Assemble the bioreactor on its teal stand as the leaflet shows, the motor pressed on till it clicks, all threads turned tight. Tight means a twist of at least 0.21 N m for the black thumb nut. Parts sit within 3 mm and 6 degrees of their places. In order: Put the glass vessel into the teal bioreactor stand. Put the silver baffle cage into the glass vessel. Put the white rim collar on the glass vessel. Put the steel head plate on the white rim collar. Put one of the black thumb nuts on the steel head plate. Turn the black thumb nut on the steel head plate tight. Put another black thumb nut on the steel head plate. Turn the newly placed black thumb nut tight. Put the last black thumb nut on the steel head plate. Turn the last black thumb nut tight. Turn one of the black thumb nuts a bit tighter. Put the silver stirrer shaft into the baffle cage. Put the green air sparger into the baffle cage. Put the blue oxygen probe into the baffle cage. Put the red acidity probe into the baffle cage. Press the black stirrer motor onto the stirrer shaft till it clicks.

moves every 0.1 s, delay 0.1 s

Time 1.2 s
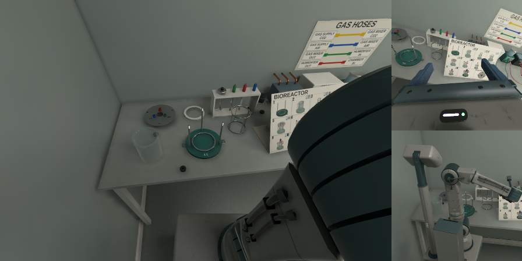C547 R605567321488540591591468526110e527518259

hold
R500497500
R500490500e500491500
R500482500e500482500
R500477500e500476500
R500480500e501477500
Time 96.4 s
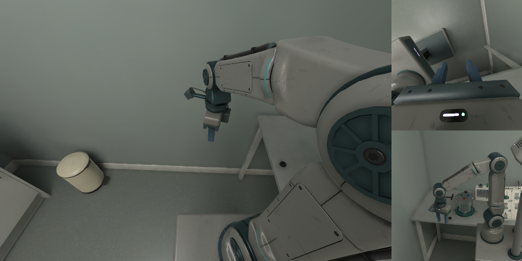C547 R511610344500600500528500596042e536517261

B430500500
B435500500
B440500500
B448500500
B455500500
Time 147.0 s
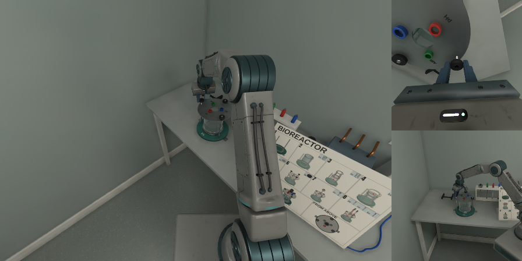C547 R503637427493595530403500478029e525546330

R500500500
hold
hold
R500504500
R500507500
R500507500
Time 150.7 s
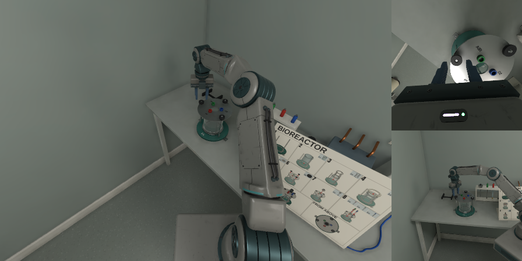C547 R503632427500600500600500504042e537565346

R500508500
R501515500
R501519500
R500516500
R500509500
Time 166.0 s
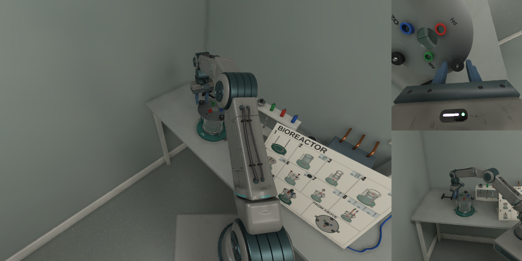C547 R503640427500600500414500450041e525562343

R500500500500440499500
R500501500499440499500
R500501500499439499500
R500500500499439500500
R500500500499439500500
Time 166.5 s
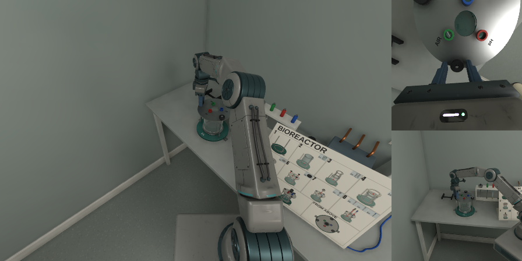C547 R503640427500600500500500400041e530564344

R500500500499440500500
R500500500500440499500
R500500500500440499500
R500500499499439500500
R500500500499445500500
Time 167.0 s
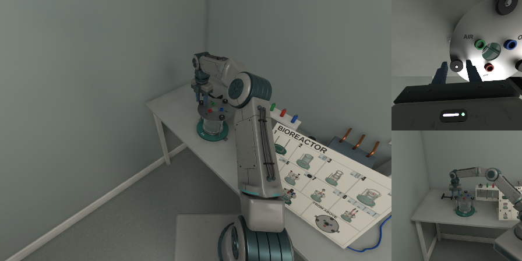C547 R503640427500600500586500449041e535566346

R500500500499456500500
R500500500500472500500
R500500500500487500500
hold
hold
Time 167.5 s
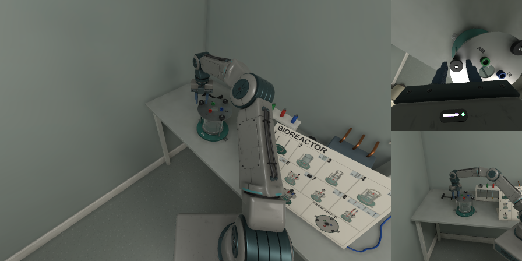C547 R503640427500600500600500492041e537567346

R500500500500500500481
R500500500
hold
hold
R501500500500513500500
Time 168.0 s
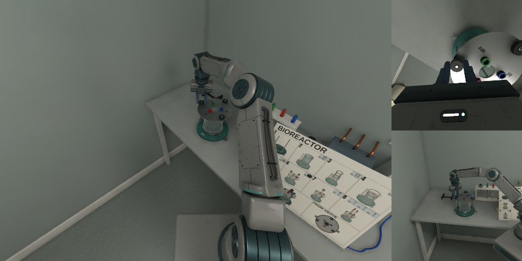C547 R503640427500600500600500492029e537567347

R501500500501535500491
R501500499501552500500
R501500500501559500500e494497498
R501500500501561501500
R501500500501561501500
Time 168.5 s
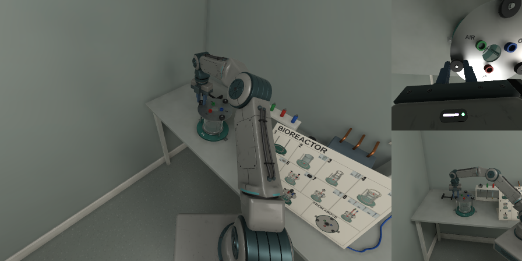C547 R503640427500600500562500422029e534565346

R501500500501561501500
R501500500501561500500
R501500500502561500500
R501500500502560500500
R501499500502560500500
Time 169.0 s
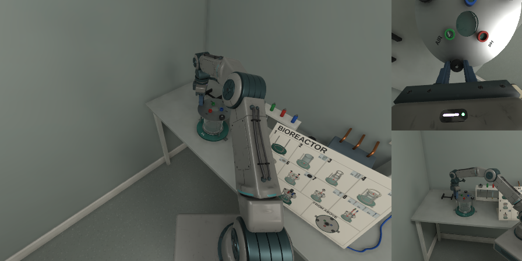C547 R503640427500600499464499407029e529563344

R501499500501561500500
R501499500501561500500
R501499501501561500500
R501499501501560499500
R501499501501560499500
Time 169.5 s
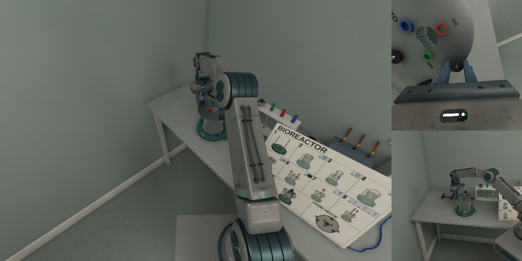C547 R503640427499600499401499484029e523562343

R502499501501561499500
R502499501501561499500
R502499501501561499500
R502499501501560499500
R502499500501561499500
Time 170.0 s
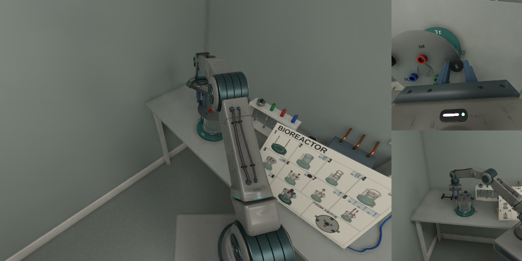C547 R503640427499600499437500577029e518562342

R502499500501561499500
R502498500501561500500
R502498500501560500500
R503498500501560499500
R503498500501561499500
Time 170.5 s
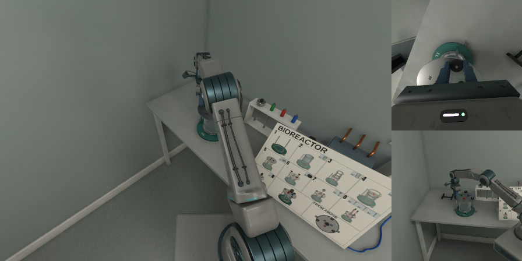C547 R503640427499600499535501594029e512563341

R502498500501561499500
R502498500501561499500
R502498500501554499500
R502498500501544499500
R502498500501529499500
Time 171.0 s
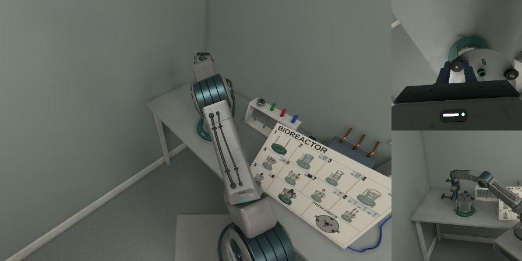C547 R503640427499600499596501526029e507565340

R502498500501514499500
hold
hold
R502498500501499499512
hold
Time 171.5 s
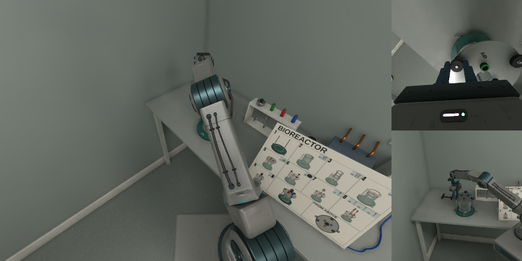C547 R503640427499600500599501514031e507565340

hold
hold
R498500499500496500500
R499500499499477500500
R500500499499455499500
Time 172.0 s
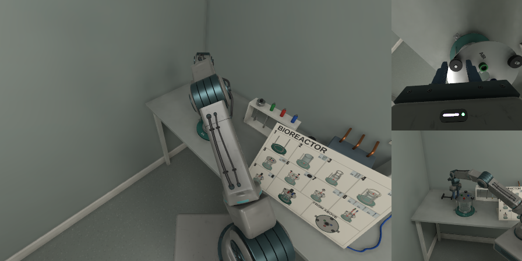C547 R503640427500600500597500525041e507564340

R500500500500442499500
R500500500500440500500
R500500500499440500500
R501501501499440500500
R500500500500439500500
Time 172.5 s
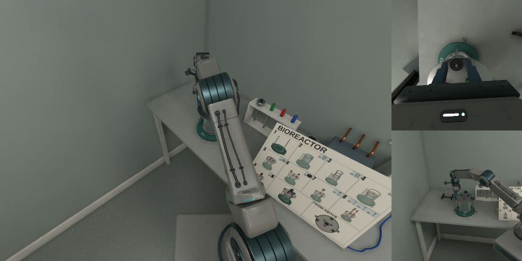C547 R503640427500600500540500592041e511563340

R501499500500439500500
R501499499500439499500
R501500500499440499500
R500500500499440499500
R500500500499440500500
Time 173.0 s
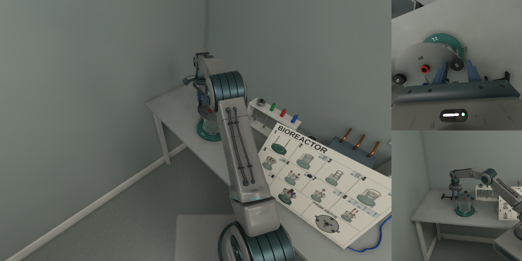C547 R504640427500600500441500580041e517562341

R500501500499439500500
R500500500499439500500
R500500500500440500500
R500500500500440500500
R500500499499439499500
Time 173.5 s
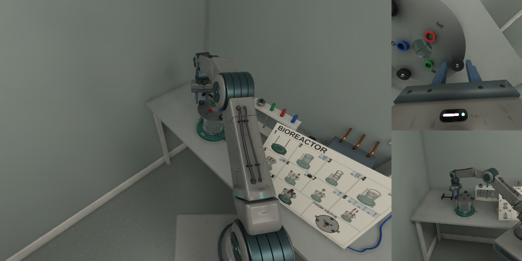C547 R503640427500600500402500479041e523562343

R500500500499439499500
R500500500499440499500
R500500500500440500500
R500500500500439500500
R500501500499439500500
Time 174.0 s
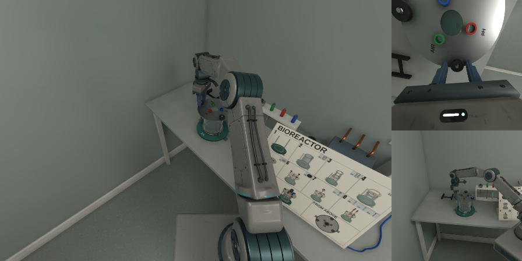C547 R503640427500600500459500409041e527563344

R500501500499440499500
R500500500499440499500
R500499500500440500500
R500500500499439500500e514506503
R500501500499439500500
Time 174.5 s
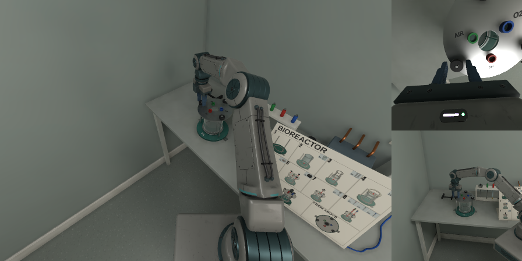C547 R504640427500600500567500425041e534565346

R500501500499441499500
R500499500500451500500
R499499499500463500500
R500500500500480500500
R500501500500492500500
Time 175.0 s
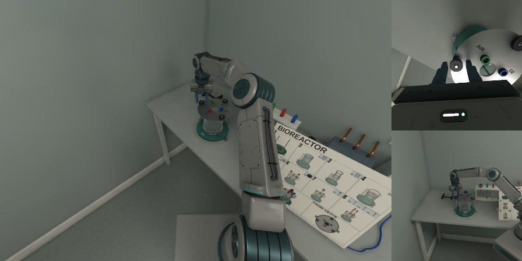C547 R503640427500600500600500490041e537567347

hold
R500500500500500500481
hold
hold
hold
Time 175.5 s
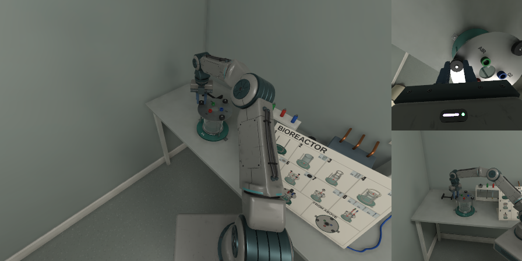C547 R503640427500600500600500492028e537567347

R501500500500504500500
R501500500500523500492
R501500500500545500500
R501500500501558500500
R501500500501561500500
R501500500501561500500
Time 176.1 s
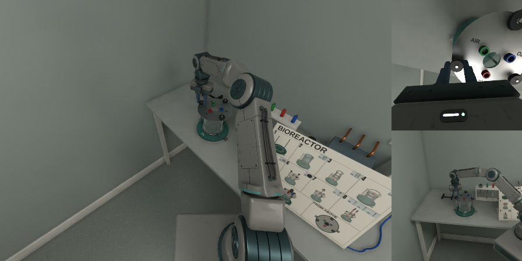C547 R504640427500600500577500436028e534565346

R501500500501560501500
R501500500501560501500
R501499500502561500500
R501499500501561500500
R501499500501561500500
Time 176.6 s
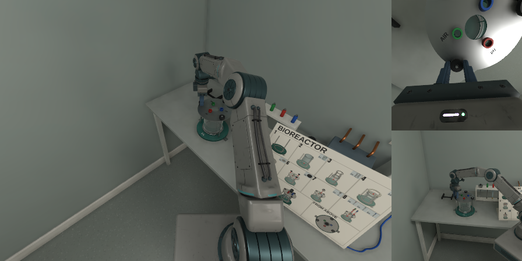C547 R503640427500600499484499401028e529563344

R501499500501560500500
R501499500502560500500
R501499500502561500500
R501499500501561500500
R501499500501561500500
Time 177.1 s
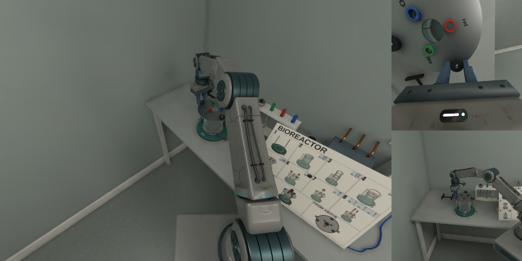C547 R503640427499600500407499464028e523562343

R502499501501560500500
R502499501501561500500
R502499501501561500500
R502499500501561500500
R502498500501560500500
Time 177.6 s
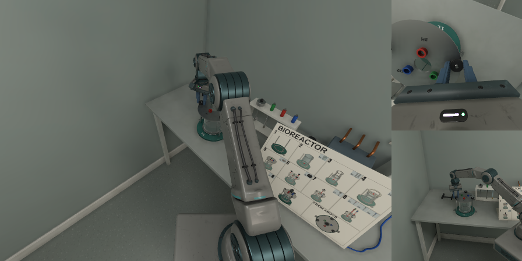C547 R503640427500600500422500563028e518562342

R502498500501560500500
R502498500501561500500
R502498500501561500500
R502498500501561500500
R502498500501561500500e493500498
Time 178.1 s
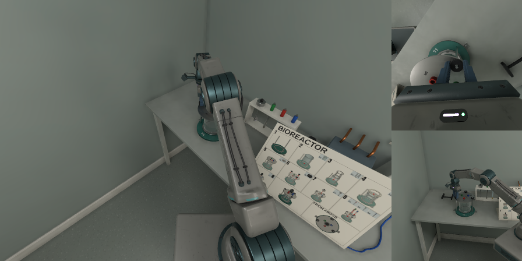C547 R503641427500600499515501599028e512563341

R502498500501561500500
R502498500501560500500
R502498500501558500500
R502498500501550499500
R502498500501538499500
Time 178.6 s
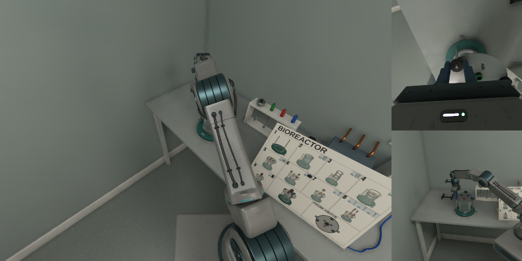C547 R503641427499600500592501539028e508564340

R502498500501521499500
R502498500500509499500
hold
hold
R502498500500500500513
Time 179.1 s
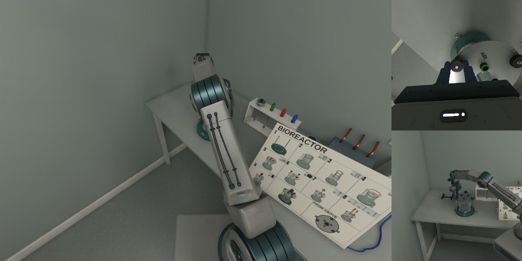C547 R503641427500600500599500514028e507565340

hold
hold
hold
R498501499500496499500
R499500499500479499500
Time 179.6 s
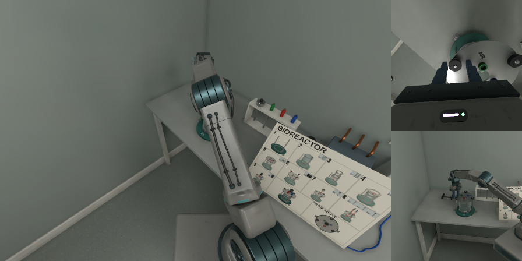C547 R504640427500600500599500514041e507565340

R499500499500459500500
R501500500500448500500
R501500500500446500500
R500499500500446500500
R500500500499446499500
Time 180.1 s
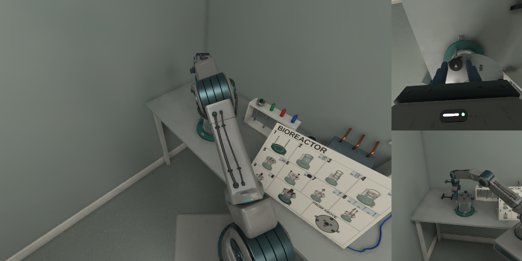C547 R503640427500600500564500577041e511563340

R500500500499446499500
R500500500499446500500
R501500500500446500500
R501500500500446500500
R500500500500446500500
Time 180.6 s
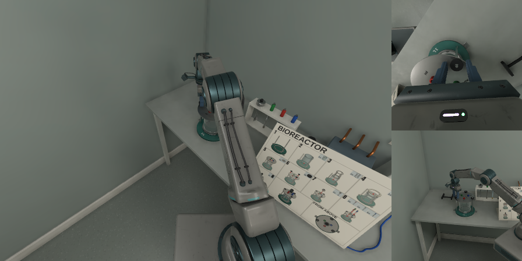C547 R503640427500600500477500597041e516562341

R500500500499448500500
R501500500499458499500
R500500500500471499500
R499500500500485500500
hold
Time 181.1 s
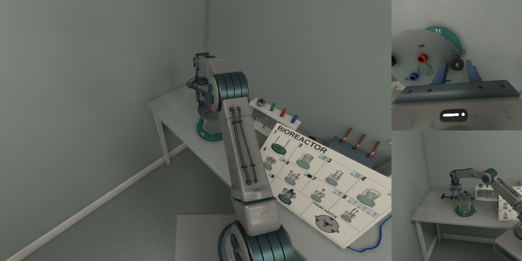C547 R503640427500600500419500558041e519562342

R501500500
R500500500500501500481
hold
hold
hold
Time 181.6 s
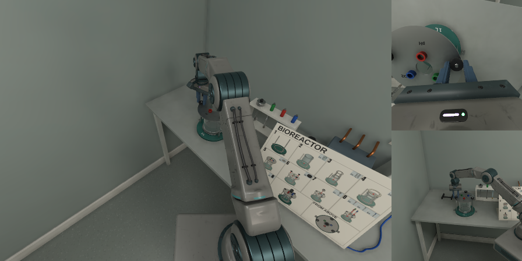C547 R503640427500600500418500557029e519562342

R501499499500503500491
R501499499500521500500
R501499499500541500500
R501499499500553500500
R501499499501555500500
R501499500501556500500
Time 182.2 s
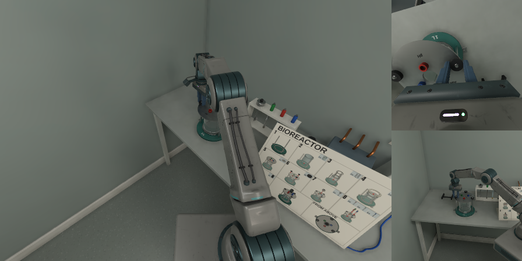C547 R503640427500600500459500591029e516562341

R501499500501554500500
R501499500501543501500
R500499500501530500500
R500499500500516500500
R499499501500507500500
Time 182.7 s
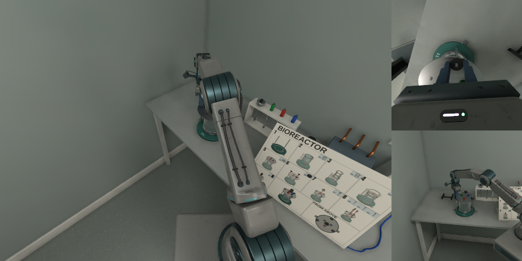C547 R504641427500600500528500596029e512563341

hold
hold
R499499501501501500514
hold
hold
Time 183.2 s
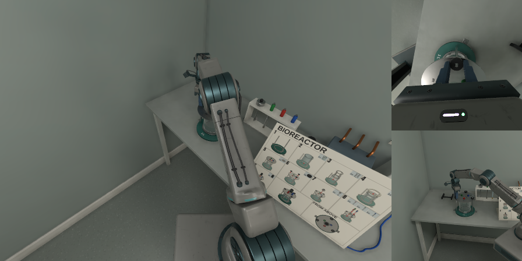C547 R503640427500600500531500595042e512563341

hold
R501498500
R501487500
R501474500500498500500
R503465500500487500500
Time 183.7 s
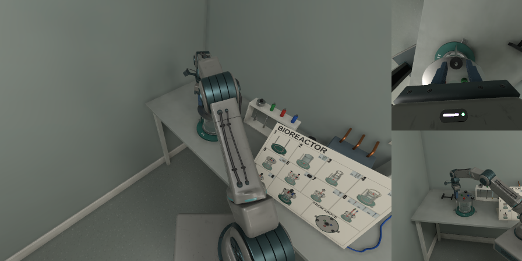C547 R504637427500600500531500595042e512562340

R506466500500475500500
R510478500499461500500
R512491501499453500500
R513499502499448500500
R513501502500447500500
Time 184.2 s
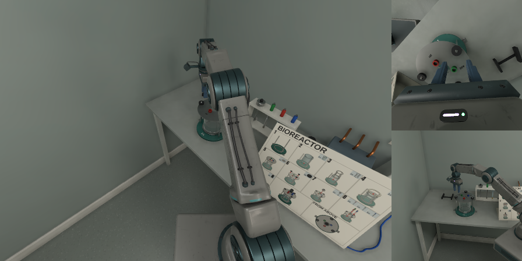C547 R508626428500600500466500594042e519559340

R513502501500447499500
R513503500499447499500
R513503501499447499500
R513503502499447500500
R513502502500447500500
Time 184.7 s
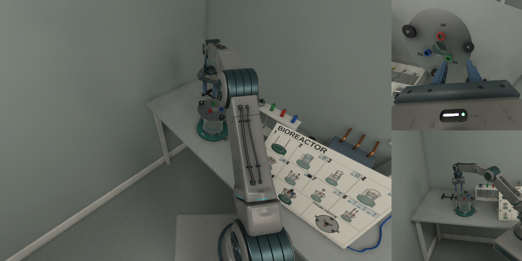C547 R515627428500600500405500531042e525559341

R513502501500447500500
R513502501499447500500
R513502501499447499500
R513502501499447499500
R513502501500447500500
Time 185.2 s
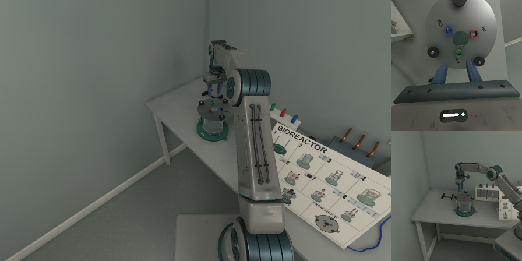C547 R521628429500600500418500443042e533559342

R513502501500447500500
R513502502500447500500
R513502501499447499500
R513502501499447499500
R513503501499447500500
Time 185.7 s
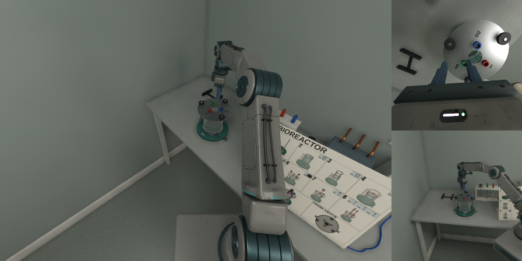C547 R528629430500600500495500400042e540561343

R513502502499447500500
R513502502500447500500
R512502501500448500500
R512502501500450500500
R512502501499454499500
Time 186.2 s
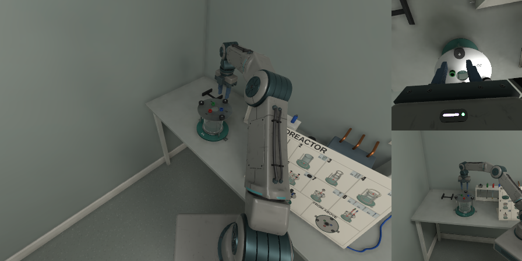C547 R534630431500600500575500433042e547563344

R509501501499464499500
R506501501500474500500
R503500500500486500500
hold
hold
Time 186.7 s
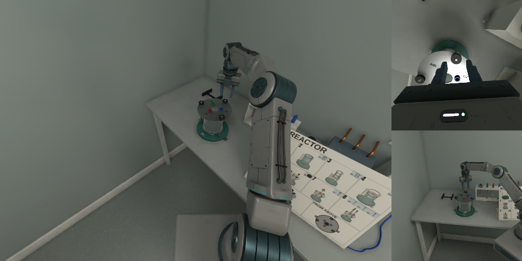C547 R537631431500600500595500468042e549564344

hold
hold
R500510500
R500520500
R500525500
R500520500
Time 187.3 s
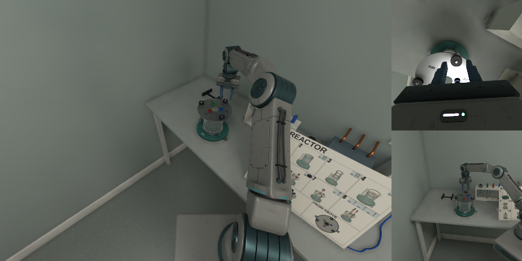C547 R537637431500600500595500467042e550566344

R500512500
hold
hold
R500499500500500500480
hold
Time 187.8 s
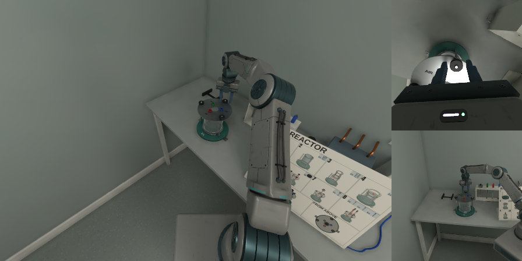C547 R537640431500600500594500467040e550566345

hold
hold
R500500500500503500500
R500500500500520500492
R500500500501538500500
R500500500501549500500
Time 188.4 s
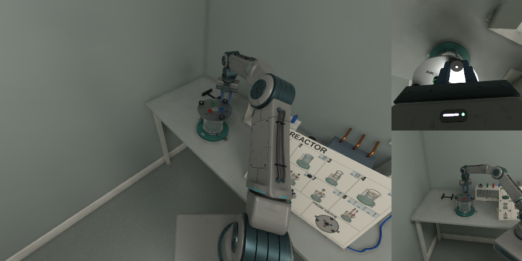C547 R537640431500600500591500459029e550566345

R500500500501552501500
R500500500501552501500
R500500500501551500500
R500500500501541500500
R500499500501529500500
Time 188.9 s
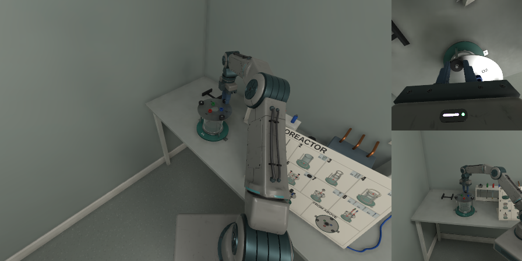C547 R537640431500600499529499404029e545565345

R500499500501516500500
hold
hold
hold
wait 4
R499498500500517500500
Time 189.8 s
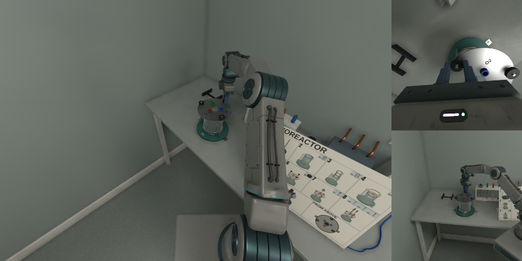C547 R537640431500600500502500400029e544564344

R500498500500533500500
R500498501501535500500
R500499501501526500500
R500499501501514500500
hold
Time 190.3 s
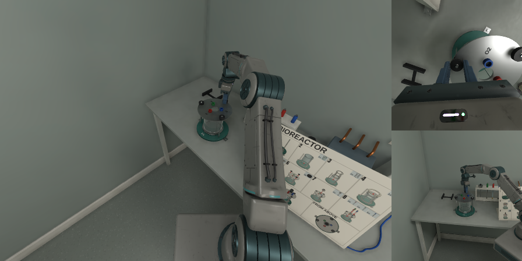C547 R537640431500600500465500406029e542564345

R501499500
hold
hold
R501499500500502500513
hold
hold
